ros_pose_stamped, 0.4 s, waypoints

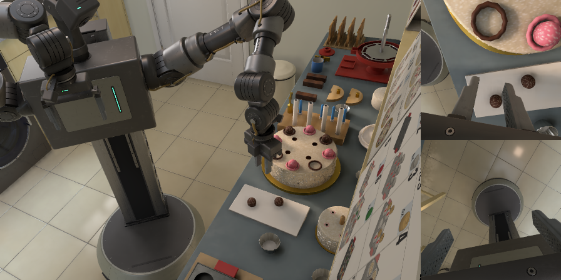R 317 0 1202, 0 0 -100, 0 -100 0, 110. L 391 472 945, 0 0 -100, 91 41 0, 33. Base. Camera 1135 226 1758, -74 10 -66, 22 97 -10
right_pose: {position: {x: 0.3170, y: 0.0002, z: 1.2015}, orientation: {x: 1.000, y: -0.001, z: 0.000, w: 0.000}}
right_gripper: {position: 0.1100}
left_pose: {position: {x: 0.3912, y: 0.4717, z: 0.9446}, orientation: {x: -0.542, y: -0.840, z: -0.001, w: 0.003}}
left_gripper: {position: 0.0331}
base: {forward: 0.0000, left: 0.0000, turn_left: 0.000}

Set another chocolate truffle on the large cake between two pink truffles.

right_pose: {position: {x: 0.3171, y: 0.0003, z: 1.2014}, orientation: {x: 1.000, y: -0.001, z: 0.000, w: 0.000}}
left_pose: {position: {x: 0.4453, y: 0.4180, z: 0.9061}, orientation: {x: -0.542, y: -0.840, z: -0.001, w: -0.002}}
base: {forward: 0.0001, left: 0.0000, turn_left: 0.000}
